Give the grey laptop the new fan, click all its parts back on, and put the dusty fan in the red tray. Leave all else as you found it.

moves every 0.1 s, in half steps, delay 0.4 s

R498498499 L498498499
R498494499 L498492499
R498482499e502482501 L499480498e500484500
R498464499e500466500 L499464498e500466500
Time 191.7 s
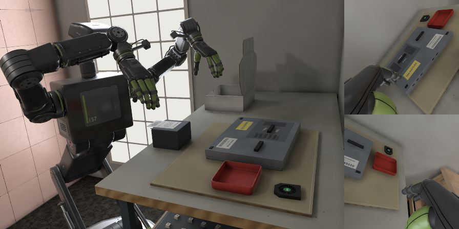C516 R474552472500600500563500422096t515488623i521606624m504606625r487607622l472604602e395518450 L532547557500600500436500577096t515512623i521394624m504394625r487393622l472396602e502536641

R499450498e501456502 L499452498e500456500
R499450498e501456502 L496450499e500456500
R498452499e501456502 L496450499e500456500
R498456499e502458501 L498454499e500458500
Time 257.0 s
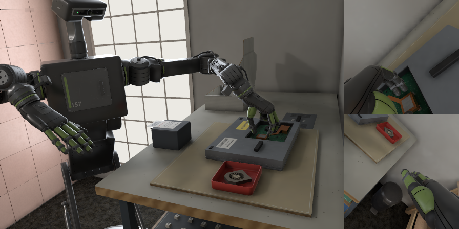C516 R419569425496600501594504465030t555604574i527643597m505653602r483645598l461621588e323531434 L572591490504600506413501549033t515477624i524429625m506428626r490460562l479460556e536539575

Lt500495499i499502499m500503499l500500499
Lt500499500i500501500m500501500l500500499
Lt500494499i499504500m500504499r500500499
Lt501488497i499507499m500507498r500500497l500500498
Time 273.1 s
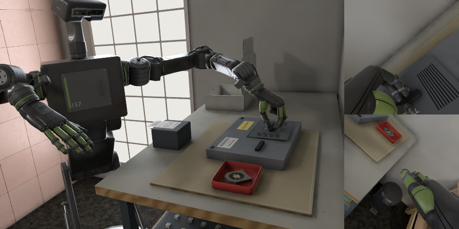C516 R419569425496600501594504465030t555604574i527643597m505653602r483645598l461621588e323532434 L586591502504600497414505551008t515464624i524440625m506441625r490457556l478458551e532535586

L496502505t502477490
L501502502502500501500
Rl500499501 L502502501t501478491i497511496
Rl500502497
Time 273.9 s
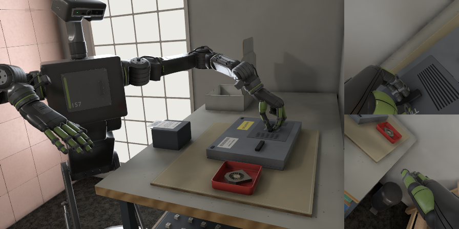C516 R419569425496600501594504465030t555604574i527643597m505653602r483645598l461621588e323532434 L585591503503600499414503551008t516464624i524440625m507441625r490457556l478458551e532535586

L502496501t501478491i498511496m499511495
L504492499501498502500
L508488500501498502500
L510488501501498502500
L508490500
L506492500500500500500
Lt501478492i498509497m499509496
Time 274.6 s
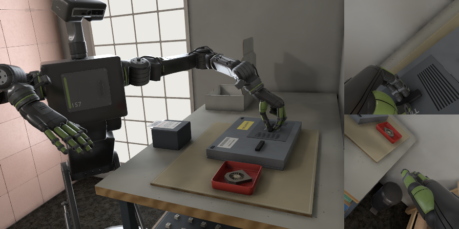C516 R419569425496600501594504465030t555604574i527643597m505653602r483645598l461620588e323532434 L585591503502600499414502550008t515464624i524441625m507441625r490457556l478458551e532535585

hold
hold
Lt501480492i498508497
L499498502t501482493m499508496
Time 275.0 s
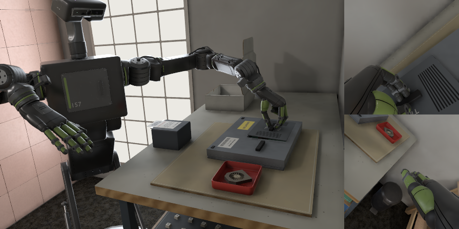C516 R419569425496600501594504465030t555604574i527643597m505653602r483645598l461620588e323532434 L586590503499600500413499550008t515465624i524441625m507441625r490457556l478458551e533535584

L496500501499500498500t501484494i498507497
L496500501m499507496
L496500501t501483494i498508497m499508496
L498500501t502480492i498510497m499510496
L498502501t503476490i498512496m500512495
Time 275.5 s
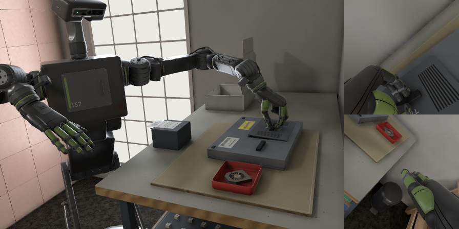C516 R419569425496600501594504465030t555604574i527643597m505653602r483645598l461620588e323532434 L586590503499600500413499550008t515464624i524441625m507441625r490457556l478458551e533535584

Lt503475489i498513495m500512494
L496502501t503474489m500513494
Lt502476490
hold
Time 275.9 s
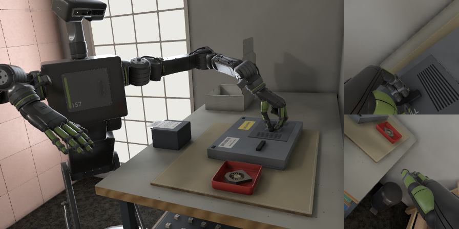C516 R419569425496600501594504465030t555604574i527643597m505653602r483645598l461620588e323532434 L586591503500600500413500550009t515464624i523440625m506440625r490457556l478458551e533535584

Lt502477491i498511496m499512495
Lt502478491m499511495
Lt502479492
L498506501502502501500t502480492i499510496
L498512501m499510495
L498518501504500501500i499510497
L498524501t502479491m499511495
L499530502505502504500t502477491i498512496m498513495
L499536502t503475489i497513495m499513494
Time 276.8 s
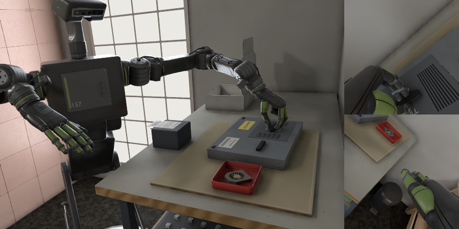C516 R419569425496600501594504465030t555604574i527643597m505653602r483645598l461621588e323532434 L586591503501600500414501551008t515464624i524440625m507441625r490457556l478458551e533535584

L499540504507500504500
L499544504507500504500t503475490
Rl500499500 L499536504505500504500
L499528504503500503500
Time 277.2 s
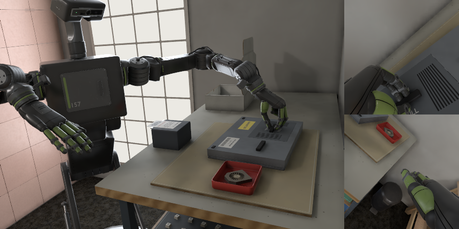C516 R418569425497600501594503465030t555604574i527643597m505653602r483645598l460621588e323532434 L586592503500600501414500551008t515464624i524441625m506441625r490457556l478458551e533536584

Rl500502497 L497518503502500501500
Rl499504495 L498508501500500500500
L498502501498500499500
L496498501
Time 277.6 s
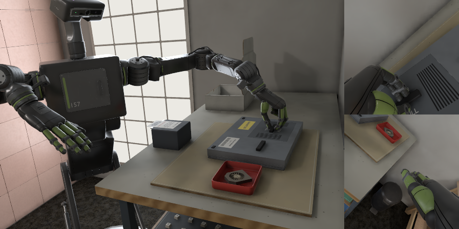C516 R418569425497600501594503465030t555604574i527643597m505653602r483645598l461620589e323532434 L586592503500600501414500551008t515464624i523441625m507441625r490457556l478458551e533536583

L496494501t502476490i498512496m498512495
hold
Lt502478491i498511496m498511495
L498494501
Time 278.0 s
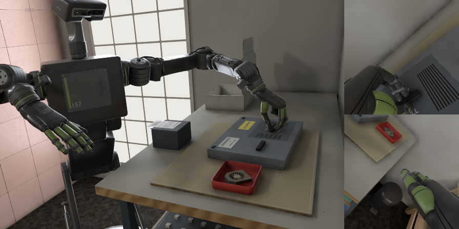C516 R419569425496600501594504465030t555604574i527643597m505653602r483645598l461620589e323532434 L586591503500600500414500551008t515464624i523440625m507441625r490457556l478458551e533535584

Lt502480492i499511496m500511495
hold
L498494501t502485495i499508498m500508497
Lt500495498i499503499m499503499
L496496501t500501500i499499500m499499500
Lt500503500i499497500m499497500
L498496501t500500499i499500500m500500499
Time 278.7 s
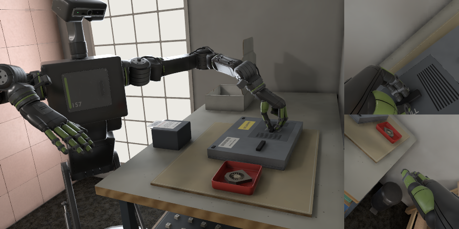C516 R419569425496600501594504465030t555604574i527643597m505653602r483645598l461620588e323532434 L586591503500600500414500551008t515464624i524440625m507440625r490457556l478458551e532535584

L498486501t500501500i500498500m500498500
L498474501t500510500i500492500m500492500r500501502l500501501
L494462498t500522501i501479500m500479500r500503503l501503503
L487452496t500530501i501472500m500472500r500502506l500502505
L468450487t500523500r500501504
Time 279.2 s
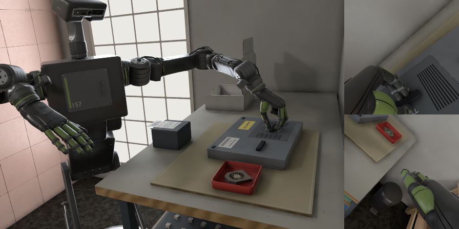C516 R419569425496600501594504465030t555604574i527643597m505653602r483645598l460621588e323532434 L586591503500600500414500551013t515466624i523438626m506438625r490457556l478458551e532535584

L450454480r500500503l500500502
L432454470r500500502l501500502
L422454466r500500502
L419456463m501500500r500500502
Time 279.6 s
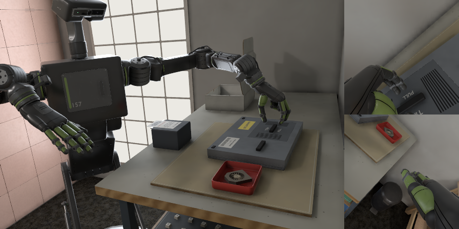C516 R419569425496600501594504465030t555604574i527643597m505653602r483645598l460621588e323532434 L585585502500600500414500551040t515480625i523424626m506424626r490460558l479460553e532535585

L422458466r500500502l500500502
L433462471r500500502
L446470476500498500500l500500502
L459478484
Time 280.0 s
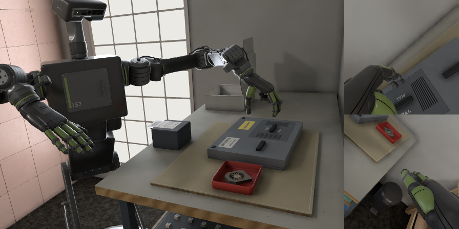C516 R419569425496600501594504465030t555604574i527643597m505653602r483645598l460621588e323532434 L572574496500600500414500551075t515498624i524408626m506408625r490460563l479461557e533535583

L474484490
L487490496
Rl500499500
hold
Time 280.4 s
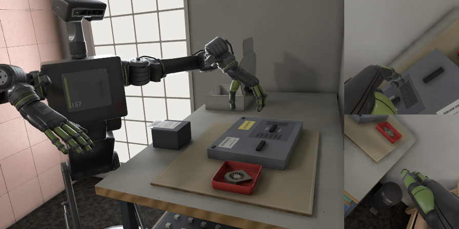C516 R419569425496600501594504465030t555604574i527643597m505653602r483645598l460621588e323532434 L559567490500600500414500550075t515498624i524408626m507408625r490460565l479461559e536538576

Rl500502497
hold
hold
hold
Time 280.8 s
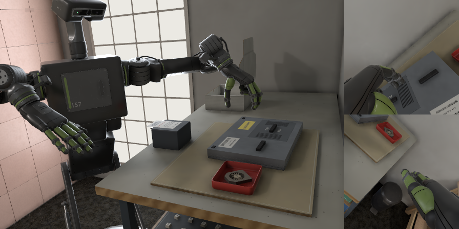C516 R419569425496600501594504465030t555604574i527643597m505653602r483645598l460620588e323532434 L554565488500600500413500550075t515498624i524408626m507408625r490460566l479461559e537538574

Rl499503496
hold
hold
hold
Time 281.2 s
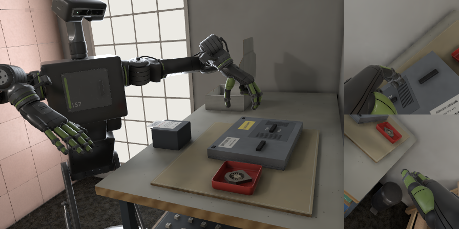C516 R419569425496600501594504465030t555604574i527643597m505653602r483645598l461620589e323532434 L554565488500600500413500550075t515498624i524408626m507408625r490460566l479461559e537538574

hold
hold
hold
hold
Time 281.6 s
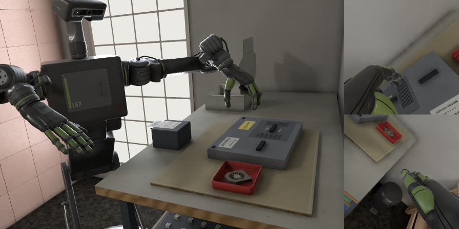C516 R419569425496600501594504465030t555604574i527643597m505653602r483645598l461621588e323532434 L554565488500600500413500550075t515498624i524408626m507408625r490460566l479461559e537538574

hold
hold
hold
hold
hold
hold
hold
hold
hold
hold
hold
Rl500499501
Rl500502497
hold
hold
hold
hold
Rl499502497
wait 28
Rl500499500
hold
Rl500502497
Rl499504495
hold
hold
hold
hold
hold
hold
hold
hold
hold
hold
hold
hold
hold
hold
hold
hold
hold
hold
hold
hold
hold
hold
hold
hold
hold
hold
Rl500499501
Rl500502497
hold
hold
hold
hold
hold
hold
hold
hold
hold
hold
hold
hold
hold
hold
hold
hold
hold
hold
hold
Rl500499501
Rl499502497
hold
hold
hold
hold
hold
hold
hold
hold
hold
hold
hold
hold
hold
hold
hold
Rl500499501
Rl500502497
hold
hold
hold
hold
hold
hold
hold
hold
hold
hold
hold
hold
hold
hold
hold
hold
hold
hold
Rl500499501
Rl499502497
done
